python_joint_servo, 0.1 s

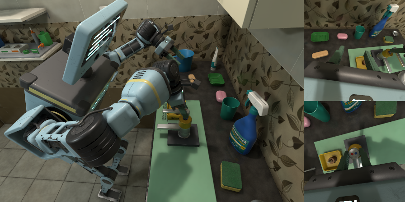R joints 150 18 -97 91 -84 82 66, 568 -36 170, 37 4 -93, 11 -99 0, 31. L joints 131 57 -60 127 72 -89 -124, 517 222 260, 77 -16 -61, -20 -98 0, 60. Torso joints 332. Base. Camera 572 -519 662, -21 72 -67, 97 22 -7
right.servo_j([2.612, 0.315, -1.696, 1.582, -1.462, 1.439, 1.158])
right.gripper.move(0.031)
left.servo_j([2.289, 0.986, -1.046, 2.216, 1.263, -1.558, -2.165])
left.gripper.move(0.060)
torso.move(0.332)
base.move(0.000, 0.000, 0.000)

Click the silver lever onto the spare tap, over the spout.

right.servo_j([2.598, 0.316, -1.704, 1.596, -1.476, 1.429, 1.169])
right.gripper.move(0.019)
